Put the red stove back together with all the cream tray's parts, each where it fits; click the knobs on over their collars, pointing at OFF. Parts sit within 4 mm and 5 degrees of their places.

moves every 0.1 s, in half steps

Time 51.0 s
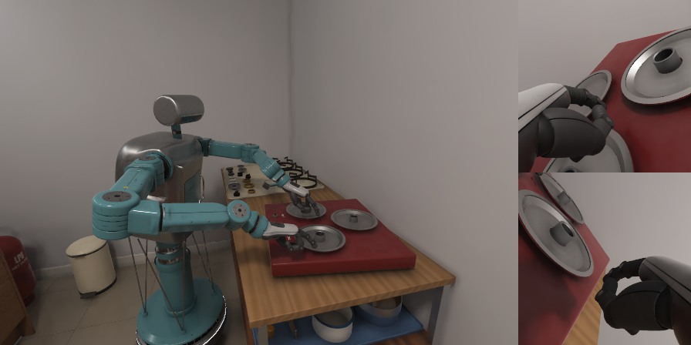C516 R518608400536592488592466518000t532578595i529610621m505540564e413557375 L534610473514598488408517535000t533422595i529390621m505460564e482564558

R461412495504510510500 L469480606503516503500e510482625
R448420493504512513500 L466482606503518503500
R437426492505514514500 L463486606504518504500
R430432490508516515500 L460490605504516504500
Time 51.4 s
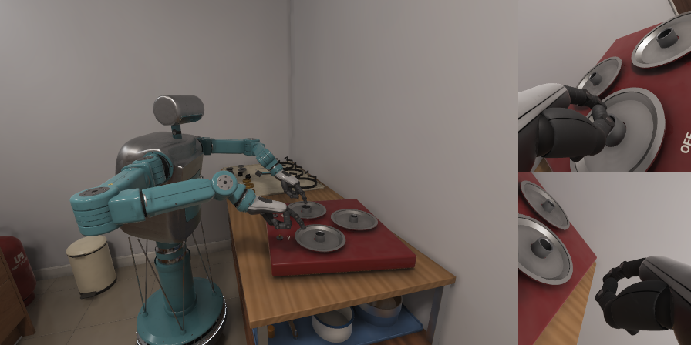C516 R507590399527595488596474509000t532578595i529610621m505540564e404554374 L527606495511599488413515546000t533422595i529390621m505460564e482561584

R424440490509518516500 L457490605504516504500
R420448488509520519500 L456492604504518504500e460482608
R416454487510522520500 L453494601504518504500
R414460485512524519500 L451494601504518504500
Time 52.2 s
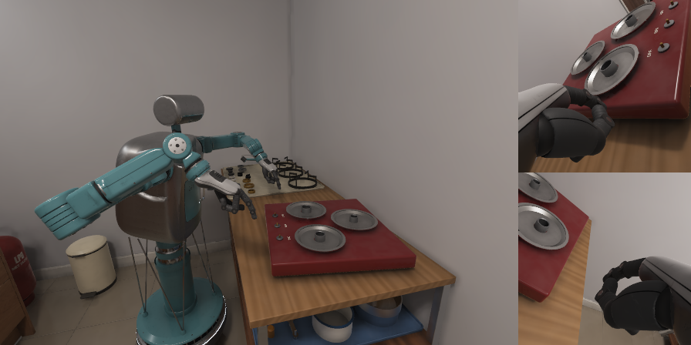C516 R473574395503600498598497479000t532578595i529610621m505540564e386556375 L505603538505600492427510567000t533422595i529390621m505460564e458557627

R482502495 L439502597503518503500
R496502498501502501500 L438504593505518503500
L437504591505518503500
L434504591503518503500
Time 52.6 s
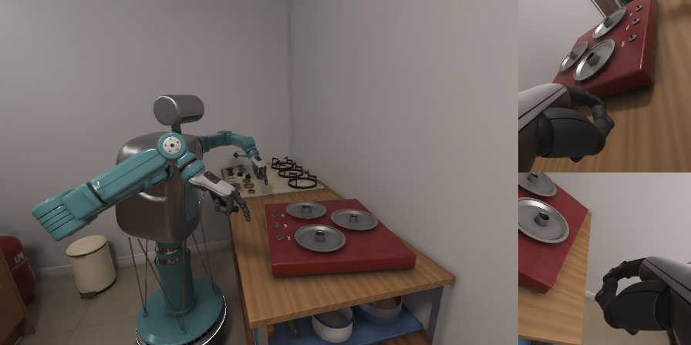C516 R470574394500600500597500476000t532578595i529610621m505540564e385557375 L491604558503600494436507577000t533422595i529390621m505460564e435556640

L430506590503518503500
L429510588505518503500
L429512585505516503500
L427514584504516502500e381500502
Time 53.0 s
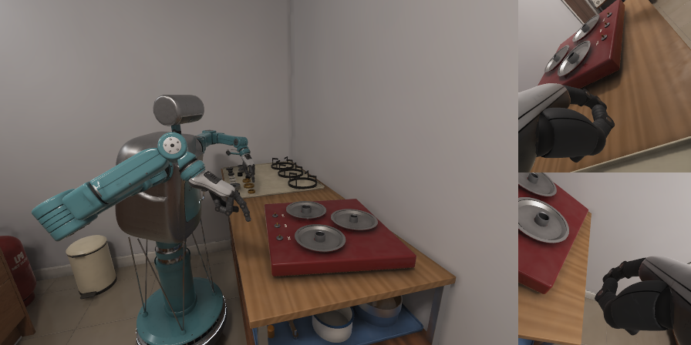C516 R470574394500600500597500476000t532578595i529610621m505540564e385557375 L476605577502600496446504584000t533422595i529390621m505460564e409554645

L423518582504518502500
L423520579504518502500
L422526578504516502500
L428526570504514502500
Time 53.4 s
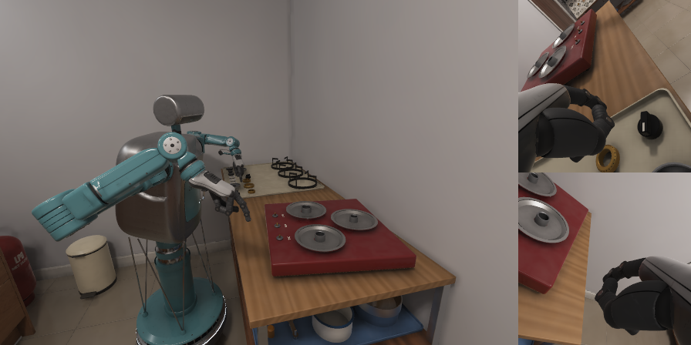C516 R470574394500600500597500476000t532578595i529610621m505540564e385557375 L459610593501600498457502590000t533422595i529390621m505460564e385554641

L443524554503512503500e440504478
L463518536503508503500
L483510517501504501500
hold
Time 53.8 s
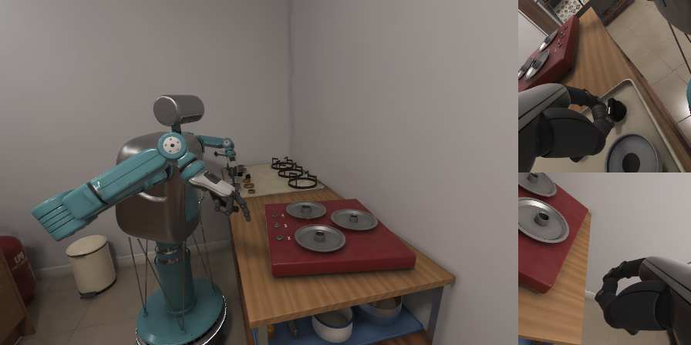C516 R470574394500600500597500476000t532578595i529610621m505540564e385557375 L451613601501600500463501593000t533422595i529390621m505460564e376554638

hold
hold
hold
L500500503
hold
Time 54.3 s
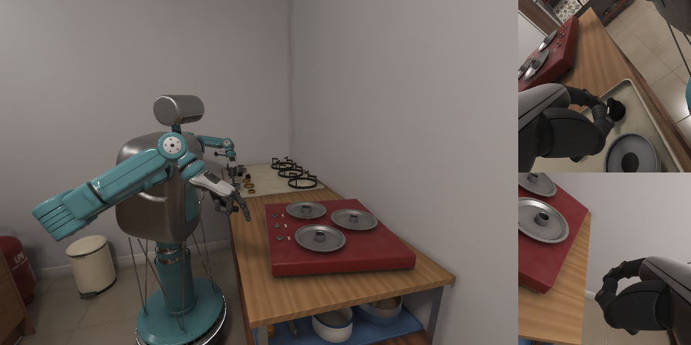C516 R470574394500600500597500476000t532578595i529610621m505540564e385557375 L451613602500600500463500593000t533422595i529390621m505460564e376554638

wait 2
Lt499501501i499500500
Lt499512512i498501501m500501508
Lt494540529i495502502m500494534
Lt490567530i494506504m499469555
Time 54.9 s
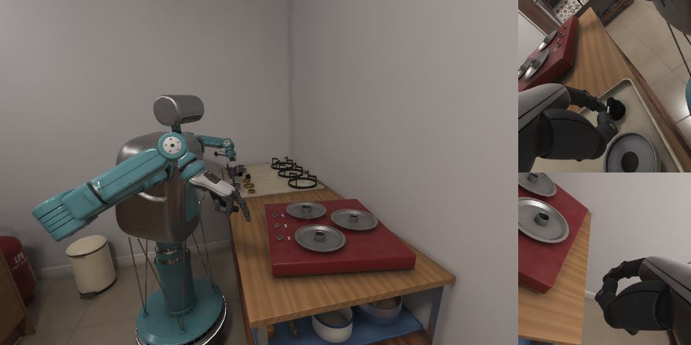C516 R470574394500600500597500476000t532578595i529610621m505540564e385557375 L451613602500600500463500593000t532435608i527391622m505461576e376554638

Lt487572516i494505502m499436549
Lt487550502i497502501m499441526
Lt491529496
Lt495513497m500487499
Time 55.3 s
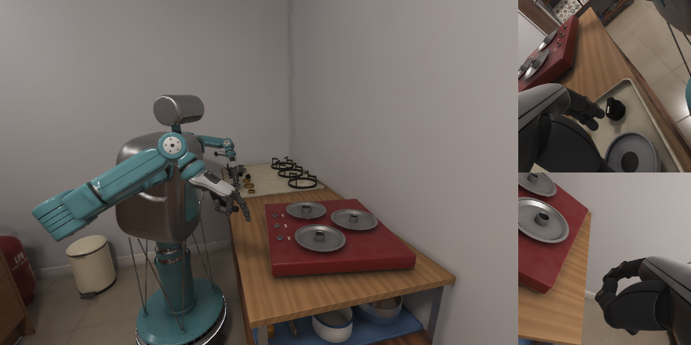C516 R470574394500600500597500476000t532578595i529610621m505540564e385557375 L451613602500600500463500593094t517506625i521394624m504398626e376554638

hold
hold
L501518501t500496501i500508501m500505500
L504534502t500492501
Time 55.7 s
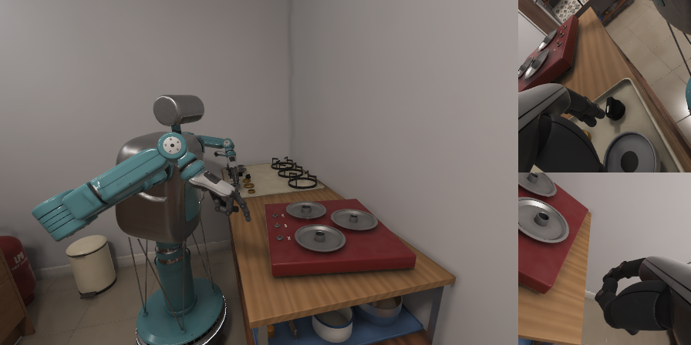C516 R470574394500600500597500476000t532578595i529610621m505540564e385557375 L451615602500600500463500593096t515511623i521397625m504395625e376554638

L503536500501500501500t500492501i500507501m500505500
L501532499i500503500m500505500
L500528500t500497500i500503500m500502500
L500522500t500490501i500508500m500504500
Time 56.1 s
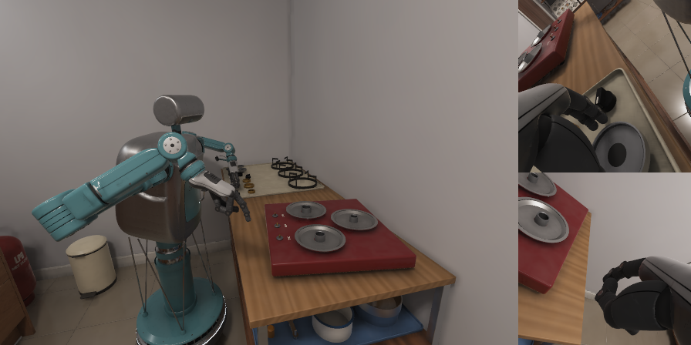C516 R470574394500600500597500476000t532578595i529610621m505540564e385557375 L451622602500600500463500593084t515502625i521404625m504402625e379554639

L500512500t500499500i500501500m500501500
L500504500t500502500i500497500m500502500
hold
hold
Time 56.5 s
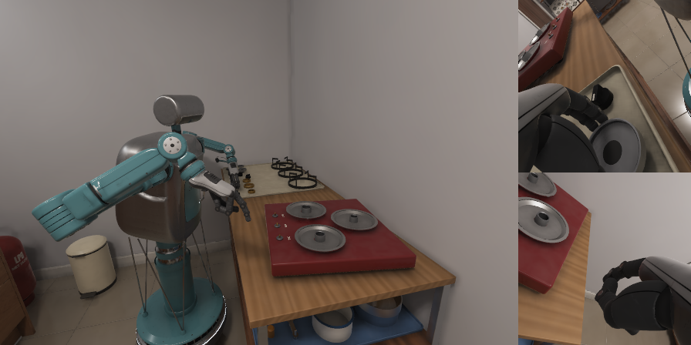C516 R470574394500600500597500476000t532578595i529610621m505540564e385557375 L451624602500600500463500593083t515502625i521404626m504404625e379554639

Lt500499500i500503500m500503500
Lt500497500i500505500m500505500
Lm500505500
Lt500497500i500504500m500505500
Lt500497500i500505500m500505500
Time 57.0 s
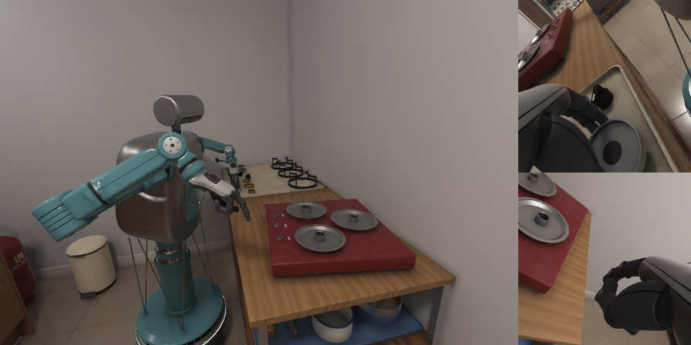C516 R470574394500600500597500476000t532578595i529610621m505540564e385557375 L451624602500600500463500593075t515499625i521409625m504409625e379554639

Li500505500m500505500
Lt500499500i500501500m500501500
Lt500492500i500504500m500501500
Lt500486501i499507501m500503500
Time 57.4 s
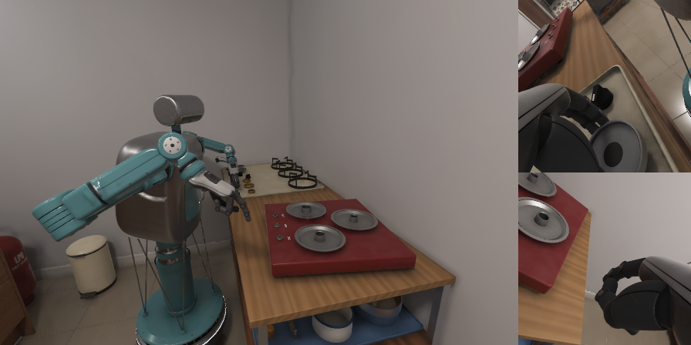C516 R470574394500600500597500476000t532578595i529610621m505540564e385557375 L451624602500600500463500593072t515498625i521411625m504411625e379554639

Lt501484500i499509500m500505499
L500496500t501483500i499511500m500506500
L503472495
L511446485
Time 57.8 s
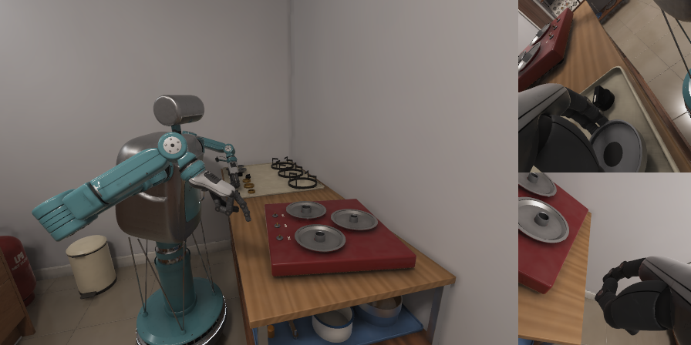C516 R470574394500600500597500476000t532578595i529610621m505540564e385557375 L451621602500600500463500593069t515496625i521412626m504412625e379554639

L529436463500498500500t500484500i500510500e522504510
L547438439500494500500
L558448424500492500500
L563460417499494499500
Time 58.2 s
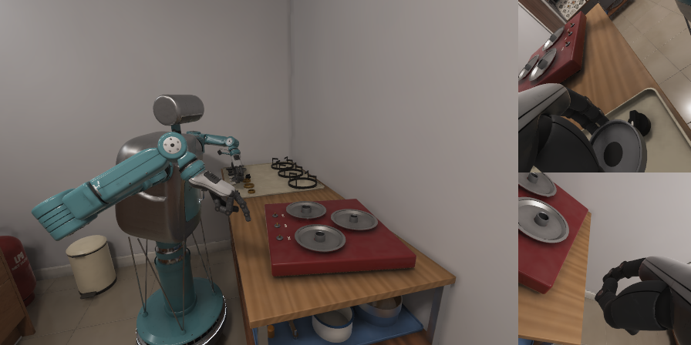C516 R470574394500600500597500476000t532578595i529610621m505540564e385556375 L460608590499600501460499591069t515496625i521412626m504412626e389554643

L564468416499494499500
L563472414499492499500
L564476413499490499500
L566478412500492500500
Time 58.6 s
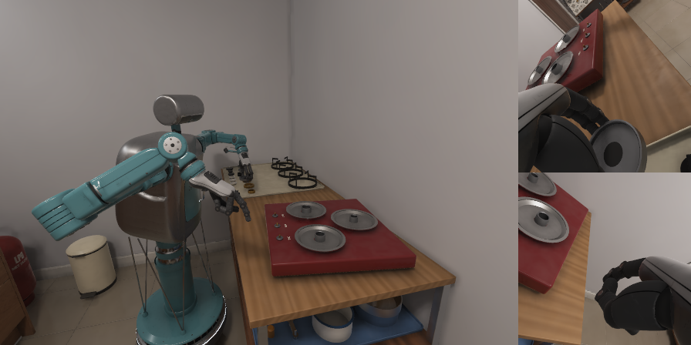C516 R470574394500600500597500476000t532578595i529610621m505540564e385556375 L474602572500600501455499589069t515496625i521412626m504412626e415554645

L567482413500492500500
L567484413499492499500
L566486412499492499500e616492450
L567486413499492499500
